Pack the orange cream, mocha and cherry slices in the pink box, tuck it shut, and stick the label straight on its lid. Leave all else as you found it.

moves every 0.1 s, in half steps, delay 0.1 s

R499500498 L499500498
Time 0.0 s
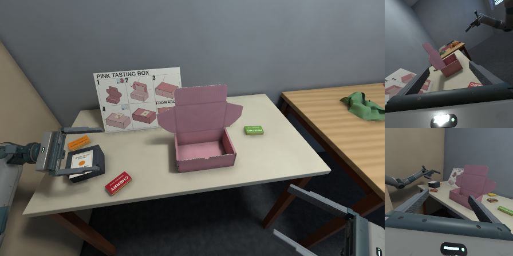C543 R553605293421507561561508579128e600663194 L420612348599507515511541409128e356644261

L499480498
L499448498
L499406498
L499374496
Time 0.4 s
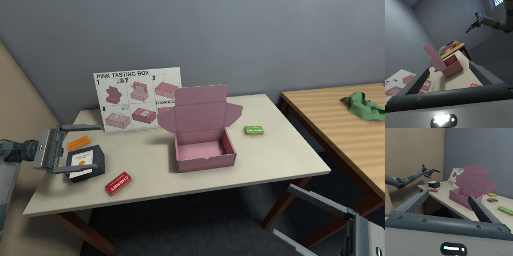C543 R553605293421507561561508579128e600663194 L420608348599507515511541409128e355642262

R501502497 L499354496
L499344496
L499342498
L499342498
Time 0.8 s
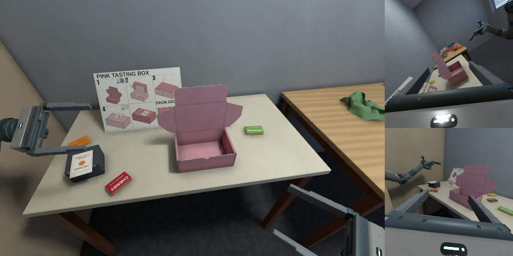C543 R553605293421507561561508579128e600663194 L420583348599508515510541409128e353630268

L501354497
L499372496
L499408496
hold
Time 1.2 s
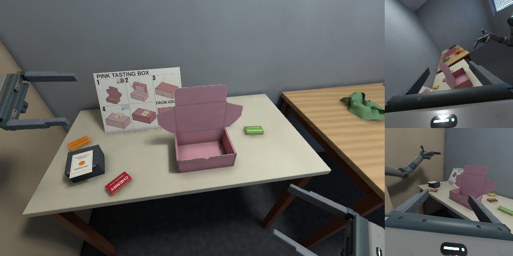C543 R553605293421507561561508579128e600663194 L420559348599508515510541409128e353614276

L499482498
L499496498
hold
hold
hold
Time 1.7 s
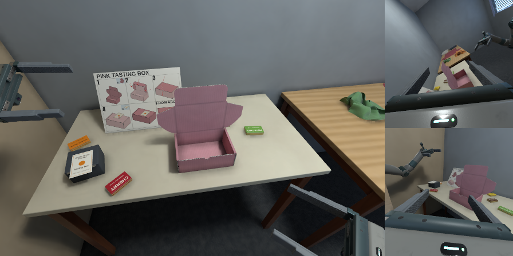C543 R553605293421507561561508579128e600663194 L420555348599507515511541409128e353610277

hold
L497502495
L498504494
hold
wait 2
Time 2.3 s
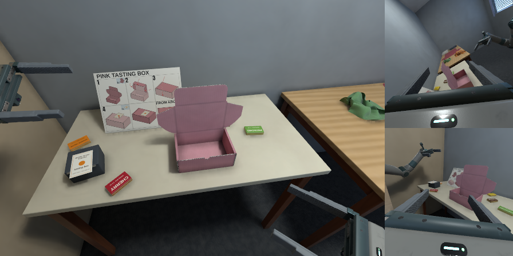C543 R553605293421507561561508579128e600663194 L420555348599507515511541409128e353610277

hold
B502495499
B505487499
B508478498
B511469497
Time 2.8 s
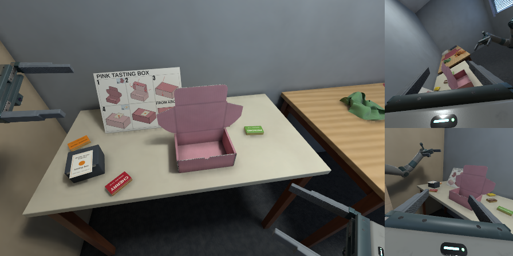C543 R554604294421507561561508579128e602663195 L421555349599507515511541409128e355610279

B515461495
B517454495
B519449494
B521444494
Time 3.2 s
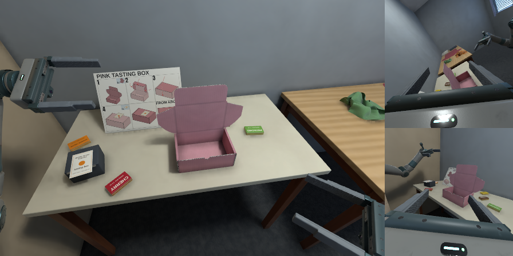C543 R570605302422507562562508578128e617663203 L438555359599507513509541409128e370610289

B522440493
B523436493
B524435493
L501500497 B524434493
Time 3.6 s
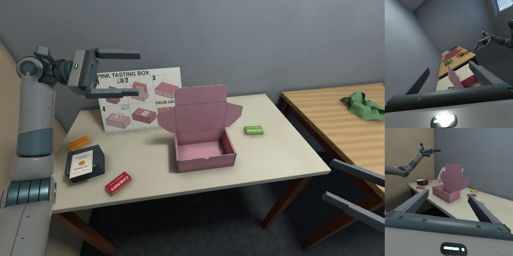C543 R596605315423507563564508577128e640663214 L465555374599507511508541409128e396610306

B524435493
B523438493
B522441493
B520445494
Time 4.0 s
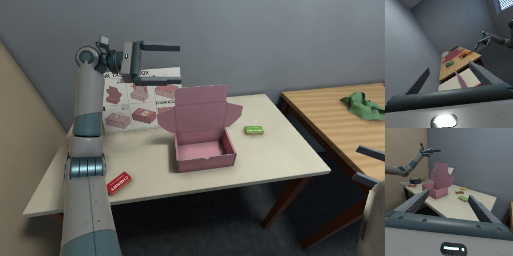C543 R624605328424507565565508575128e666663227 L494555390599507509506541409128e423610323

B518451495
B516458495
B514465496
B511472497
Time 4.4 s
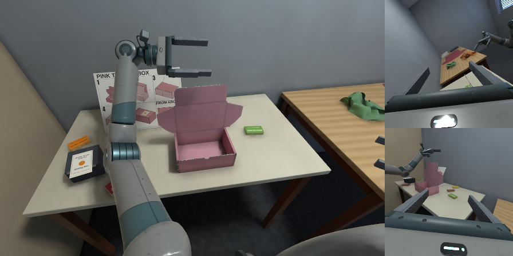C543 R646605338425507566567508574128e686663236 L517555402599507508504541409128e445610336

B507481498
B503490498
hold
hold
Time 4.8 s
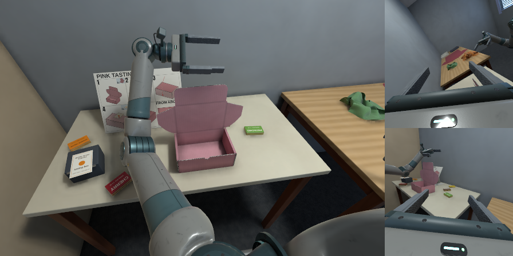C543 R655605342426507567567508574128e694663239 L527555407599507507503541409128e454610341

hold
hold
hold
hold
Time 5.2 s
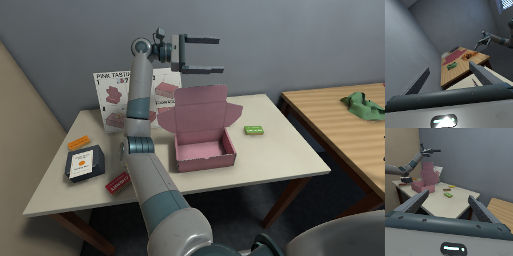C543 R655605342426507567567508574128e694663239 L526555407600507507503541409128e454610341

hold
hold
R483512521489494512460 L479516522509484503486
R465522548475488524460 L458532551518466509500
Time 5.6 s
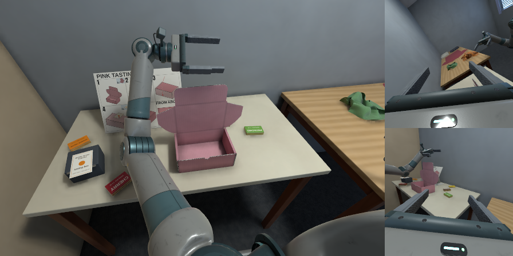C543 R655605342426507567567508574128e694663239 L527555407599507507504541409128e454610341

R439526581461480535460 L426550583530446516500
R421524601450476537479 L400554601542434522500
R405518609443472534500 L375552604551428528500
R398514609442474528500 L359542595556428535500
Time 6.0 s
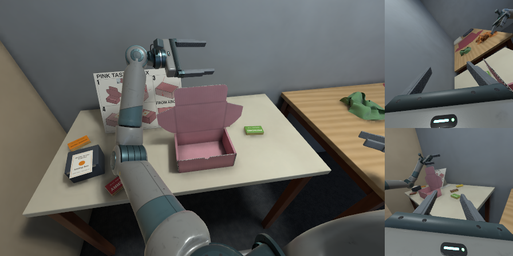C543 R645609356417505556553537576074e700660249 L514563421592512539525558423114e448614336

R392508601442476518500 L349528578560432541500
R391504592445478512500 L348514561561434546500
R403500577450482505500 L365500540558444545500
R418500561458488500500 L387492520550454541500
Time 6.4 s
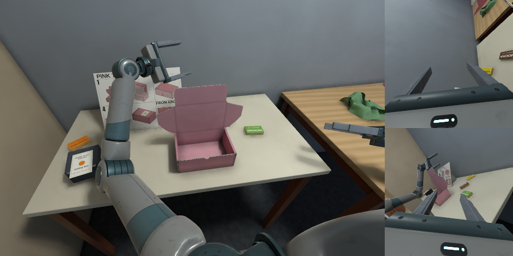C543 R627610373409511539536566565074e714646274 L490567435566511574531586460114e438620325

R430498551464490498500e532402609 L406484509545464537500
R436498544468492496500 L416482502541468535500
R436498542468494493500e494448607 L425476494539470536500
R435500540469496490500e466486613 L434472485541472538500
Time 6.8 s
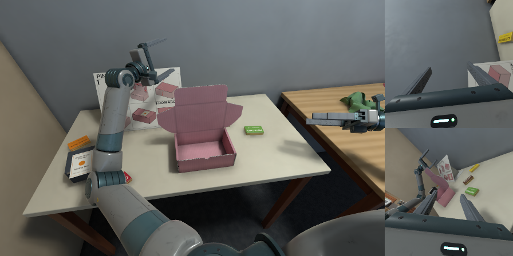C543 R614610382406519529533579552074e720631294 L473565437547501588516598490114e432623318

R431498538470496489500e442514620 L439468479542474539500
R425498540469496487500e421528628 L442462472544476543500
R411500544463496482500e392530650 L449452458550474551500
R397502552456498475500e376508666 L455440441559474561500
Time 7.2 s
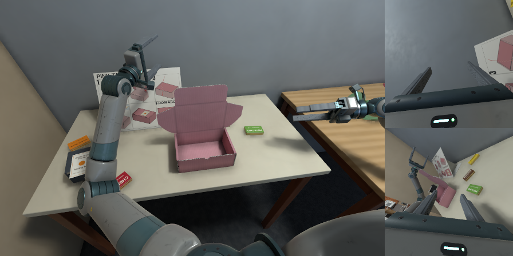C543 R603610389407530522536585538074e712631313 L463559434534488593492598516114e428626311

R382508555453502467500e369472673 L474434421566476571500
R375512558453506460500 L497432405572478579500
R372522554454512451500 L529438387574484582500
R374532553457516445500 L559448379574492585500
